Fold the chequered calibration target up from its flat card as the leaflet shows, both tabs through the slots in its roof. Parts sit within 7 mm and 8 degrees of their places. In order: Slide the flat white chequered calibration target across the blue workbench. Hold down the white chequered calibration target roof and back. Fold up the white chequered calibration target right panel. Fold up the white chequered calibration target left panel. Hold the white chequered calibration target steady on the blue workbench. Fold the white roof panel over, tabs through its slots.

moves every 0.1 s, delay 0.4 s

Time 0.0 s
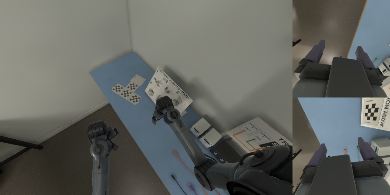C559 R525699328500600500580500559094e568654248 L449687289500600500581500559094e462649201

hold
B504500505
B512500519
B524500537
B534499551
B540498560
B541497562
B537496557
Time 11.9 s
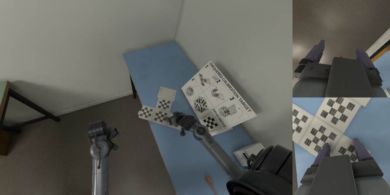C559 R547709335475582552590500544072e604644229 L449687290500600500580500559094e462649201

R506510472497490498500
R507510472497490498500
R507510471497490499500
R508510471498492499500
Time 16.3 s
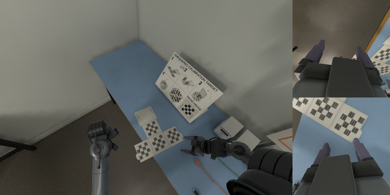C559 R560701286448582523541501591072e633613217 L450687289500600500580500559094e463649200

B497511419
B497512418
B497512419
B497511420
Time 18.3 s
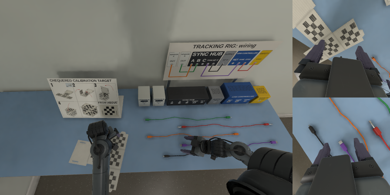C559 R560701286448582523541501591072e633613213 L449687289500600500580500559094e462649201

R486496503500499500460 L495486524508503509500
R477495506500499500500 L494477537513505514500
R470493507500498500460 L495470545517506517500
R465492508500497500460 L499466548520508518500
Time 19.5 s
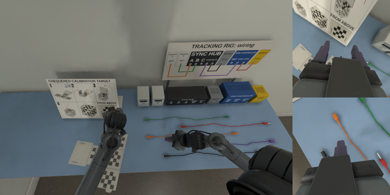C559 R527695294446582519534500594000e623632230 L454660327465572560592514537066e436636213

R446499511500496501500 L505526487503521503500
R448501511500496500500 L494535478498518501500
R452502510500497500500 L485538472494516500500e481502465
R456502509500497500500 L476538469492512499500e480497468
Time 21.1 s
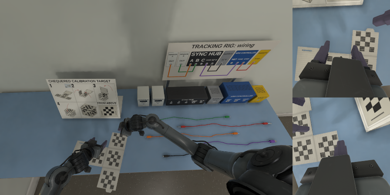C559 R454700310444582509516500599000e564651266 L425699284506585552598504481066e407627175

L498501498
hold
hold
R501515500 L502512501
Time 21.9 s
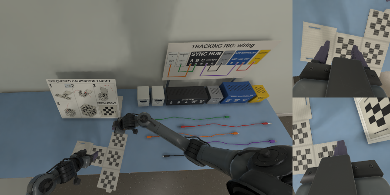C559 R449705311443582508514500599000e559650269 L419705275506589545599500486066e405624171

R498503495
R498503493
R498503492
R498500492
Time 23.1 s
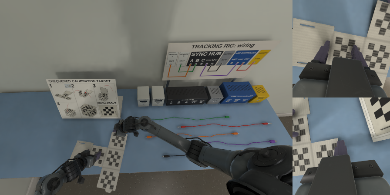C559 R449702308443582509514500599000e561651268 L420709276507589545599500485066e407626172

R495477472
R495483466
R494490461
R494500458
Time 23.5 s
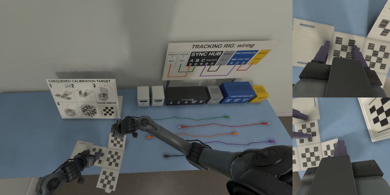C559 R448691301443582509515499599000e560652264 L420709276507589545599500485066e407626172

R494505461
R495515465
R496523470
R498528479
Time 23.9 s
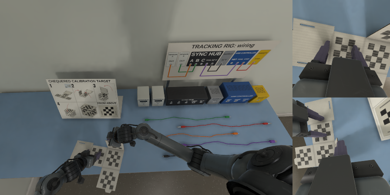C559 R446688287443582508514500599000e562653260 L420709276507589545599500485066e407626172

R499529487
R499526493
R500522496
R500514498
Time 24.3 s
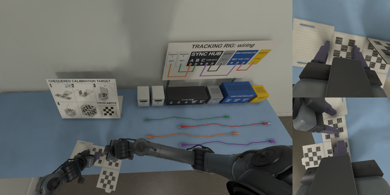C559 R444697274443582508514500599000e565652262 L420709276507589545599500485066e407626172

R500507500
R500503500
hold
hold
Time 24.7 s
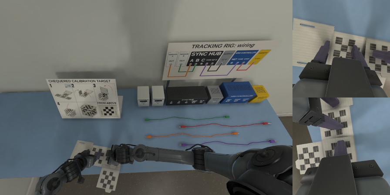C559 R444707272443582508514500599000e565652262 L420709276507589545599500485066e407626172

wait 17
R500499500
R499490501500501500500
R499480502
R499472505500501500500
R501467509
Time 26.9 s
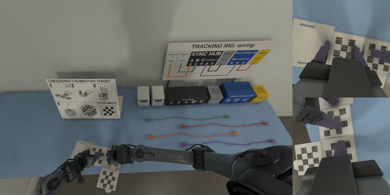C559 R444707272443582508514500599000e565652262 L420709276507589545599500485066e407626172

R502468515
R503473521
R503479524
R504485523
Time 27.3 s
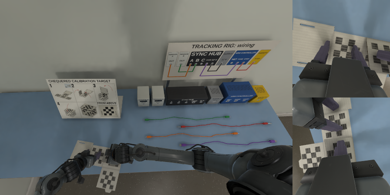C559 R443697274443582509516500599000e565652261 L420709276507589545599500485066e407626172

R503484514
R501481502
R497485482
R494493465
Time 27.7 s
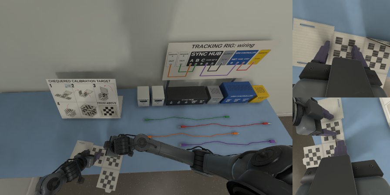C559 R445686283443582509516500599000e562653258 L420709276507589545599500485066e407626172

R493503457
R493512457
R494516458
R494516458
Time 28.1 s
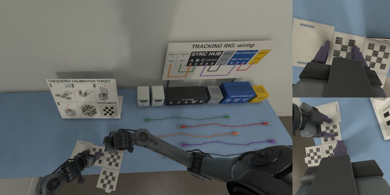C559 R444680277443582509516500599000e561653257 L420709276507589545599500485066e407626172

R494515458
R494516459
R494520459
R494523459
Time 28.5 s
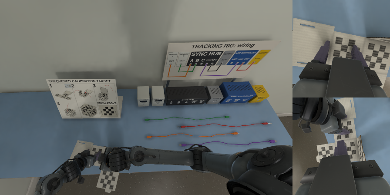C559 R442685261443582509516500599000e561651265 L420709276507589545599500485066e407626172

R494525459
R494524461
R495521469
R497517480
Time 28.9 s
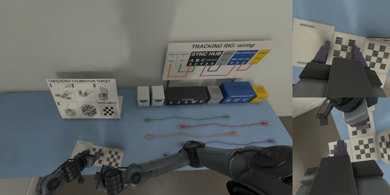C559 R438694240443582509516500599000e554650267 L420709276507589545599500485066e407626172

R499517492
R501518499
R501514502e499500501
R501508503
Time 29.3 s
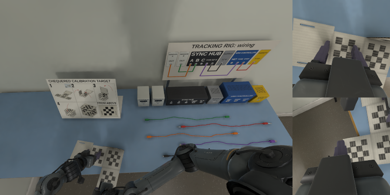C559 R436703228443582509516500599000e548650262 L420709276507589545599500485066e407626172

R500503504
R501501504
R501500504
R501499504
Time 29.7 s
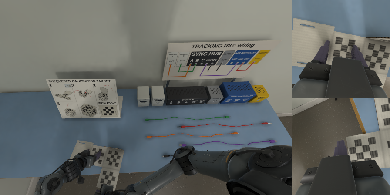C559 R436710227443582509516500599000e547650262 L420709276507589545599500485066e407626172

R501497503
R501495502
R500492502
R500488503
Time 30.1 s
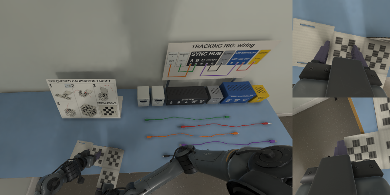C559 R436710229443582509516500599000e548650263 L420709276507589545599500485066e407626172

R501482505
R501478507
R502476511
R502475514
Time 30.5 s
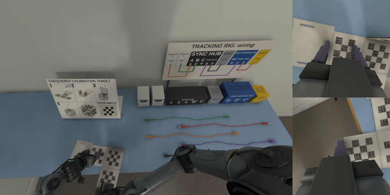C559 R436706229443582509516500599000e549650263 L420709276507589546599500486066e407626172

R503476520
R504478525
R505483532
R506490536
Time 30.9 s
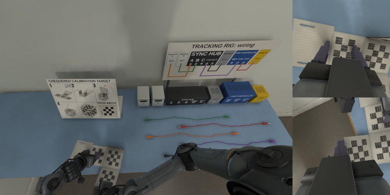C559 R437695234443582509516500599000e551650266 L420709276507589546599500486066e407626172

R506498538
R506505537
R506516535
R505524530
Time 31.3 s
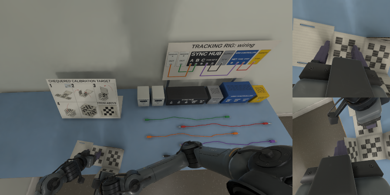C559 R439687247443582509516500599000e558651267 L420709276507589546599500486066e407626172

R503528521
R502528513
R502524506
R501517502
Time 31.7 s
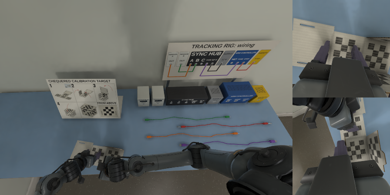C559 R442692260443582509516500599000e563652265 L420709276507589545599500486066e407626172

R500510500
R500505500
R500503500
hold
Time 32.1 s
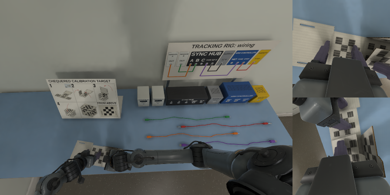C559 R442703265443582509516500599000e564651266 L420709276507589545599500486066e407626172

hold
hold
hold
hold
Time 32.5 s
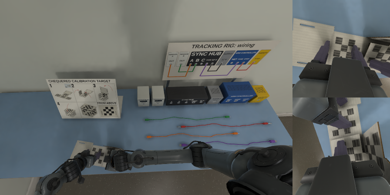C559 R442705266443582509516500599000e563651266 L420709276507589545599500486066e407626172

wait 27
R501499499
R503492498500499501500
R506484496500499502500
R509479490501500503500e512499506
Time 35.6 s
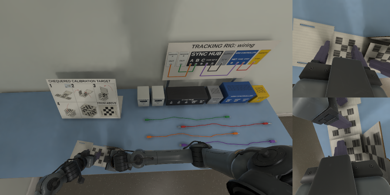C559 R442705266443582509516500599000e563651266 L420709276507589545599500486066e407626172

R510478483501500504500
R513482479501500504500
R515488476500500504500 L500504499
R518494475500500505500 L499499499
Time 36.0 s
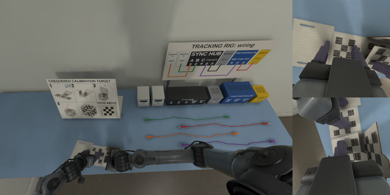C559 R444699263440580509515500599000e567651267 L420709276507589545599500486066e407626172

R522500477501500505500 L495493501499501500460
R531506484501500504500 L480490504500501501460
R536509493501500504500 L465492506501500502460
R534510507501500504500 L459494506
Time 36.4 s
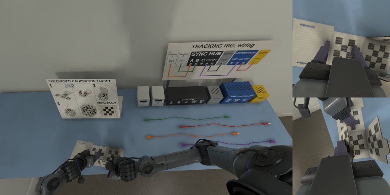C559 R450693255436576510515500599000e574650270 L420709276507589545599500486066e407626172

R526510519500500503500 L459495506500500502460
R515510532e520487520 L458495507500500503461
R505511539 L458495507
R492511532 L458495507500500502500
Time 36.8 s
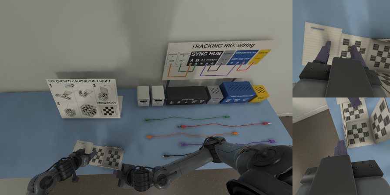C559 R464696249431572511515500599000e588647273 L410706278506589545599501485046e404623174

R483511517 L461496506500500502500
R486507506 L472501503
L484504501
L495505501
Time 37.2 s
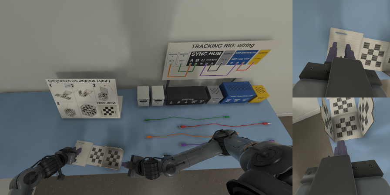C559 R468701264430571511515500599000e592643280 L389703281503589546599505485005e401619179

hold
hold
hold
R488507501 L501508499501499501500
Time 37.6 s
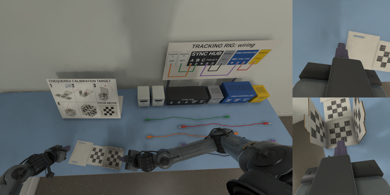C559 R465702266430571511515500599000e589644280 L381704282502589545599505485000e401618183

R477514503501499500500 L502516498
R480513502 L502515497
R492510501 L502508499
R500508500 L505504500
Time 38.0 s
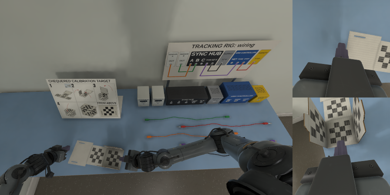C559 R463704266430571511515500599000e587645280 L381705282501589546599506485000e401619183

R501506500 L507502499
L508502499
L508501499
L505499499
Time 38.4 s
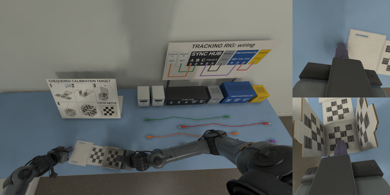C559 R457708267430570511514499599000e582646279 L382709281500589546599507486000e403620183

L503496499
L503492500499500496500
L503490500499500491500
L503486500498500487500
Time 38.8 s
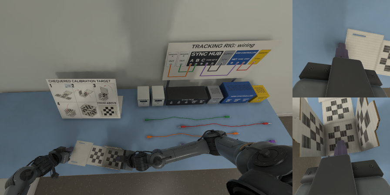C559 R457708267429570511514500599000e582646279 L384709281500589546599507486000e403621181

L504484499497501484500
L506484499497501482500
L509485499498500482500
L512489498498500483500
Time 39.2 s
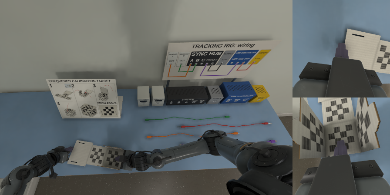C559 R457708267429570511514499599000e582646278 L384706281508589545599498486000e402619184

L515494497497500484500
L516498498498500487500
L516498498499500492500
L514487497499500496500
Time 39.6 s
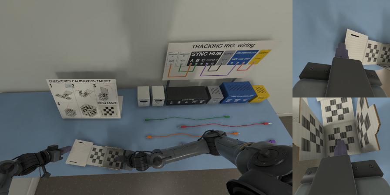C559 R457708267429570511514499599000e582646278 L387698281533585542594470486000e401614193

L513474497e491496476
L519466496e487493468
L527462495e488491467
L535463494e490491470
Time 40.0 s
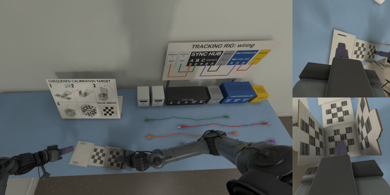C559 R457708267429570511514499599000e582646279 L393695280545580540589457487000e401614196

L539467494
L544472493
L548477493
L551485492
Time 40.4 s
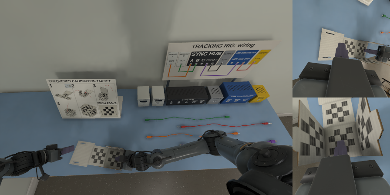C559 R457708267429570510514500599000e582646279 L404679278544580540589457487000e396610182

L553491493
L553499493
L552507493
L548514493
